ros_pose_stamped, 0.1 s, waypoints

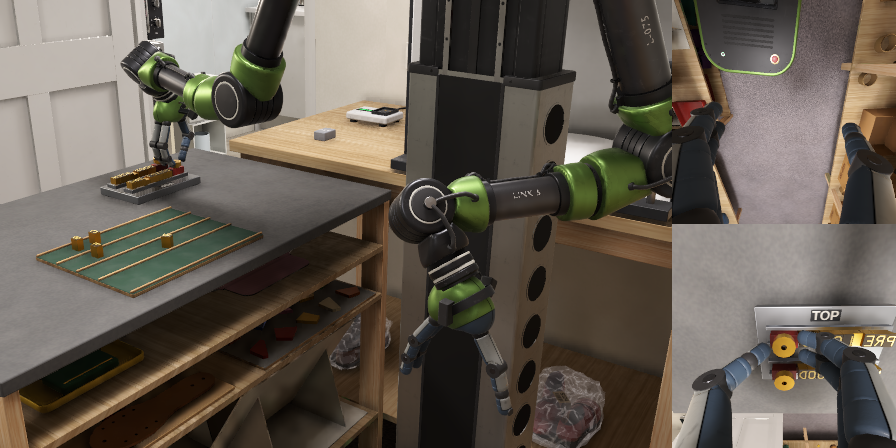R -6 -745 67, 0 0 -100, 98 22 0, 30, tips 0 -24 145, 12 23 146, -12 23 146. L 224 189 -15, 0 0 -100, 0 100 0, 126, tips 0 75 145, 12 -74 147, -12 -74 147. Base. Camera 955 642 533, -69 -63 -36, -68 74 0
right_pose: {position: {x: -0.0059, y: -0.7451, z: 0.0674}, orientation: {x: -0.625, y: -0.781, z: 0.001, w: 0.001}}
right_gripper: {position: 0.0299}
right_thumb: {thumb_x: 0.0000, thumb_y: -0.0239, thumb_z: 0.1454}
right_index: {index_x: 0.0115, index_y: 0.0231, index_z: 0.1463}
right_middle: {middle_x: -0.0115, middle_y: 0.0232, middle_z: 0.1464}
left_pose: {position: {x: 0.2235, y: 0.1891, z: -0.0146}, orientation: {x: 0.002, y: 1.000, z: -0.001, w: 0.001}}
left_gripper: {position: 0.1261}
left_thumb: {thumb_x: 0.0000, thumb_y: 0.0752, thumb_z: 0.1454}
left_index: {index_x: 0.0115, index_y: -0.0741, index_z: 0.1465}
left_middle: {middle_x: -0.0115, middle_y: -0.0741, middle_z: 0.1465}
base: {forward: 0.0000, left: 0.0000, turn_left: 0.000}

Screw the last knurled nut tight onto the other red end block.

right_pose: {position: {x: -0.0064, y: -0.7444, z: 0.0679}, orientation: {x: -0.626, y: -0.780, z: 0.001, w: 0.002}}
right_gripper: {position: 0.0329}
right_thumb: {thumb_x: 0.0000, thumb_y: -0.0252, thumb_z: 0.1451}
right_index: {index_x: 0.0115, index_y: 0.0246, index_z: 0.1469}
right_middle: {middle_x: -0.0115, middle_y: 0.0251, middle_z: 0.1470}
left_pose: {position: {x: 0.2238, y: 0.1894, z: -0.0141}, orientation: {x: 0.000, y: 1.000, z: -0.001, w: 0.000}}
base: {forward: 0.0000, left: -0.0001, turn_left: -0.001}
